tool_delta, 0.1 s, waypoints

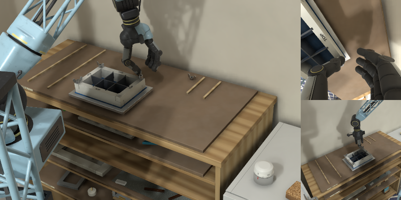R -81 904 1642, 17 99 1, 90 -16 41, 31, tips 0 -29 176, 30 25 178, 0 26 178, -30 25 178. Camera 1010, -3 54 84, 100 6 0

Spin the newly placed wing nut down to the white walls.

R496512503500499500498t500502500i500500500m500501500r500500500
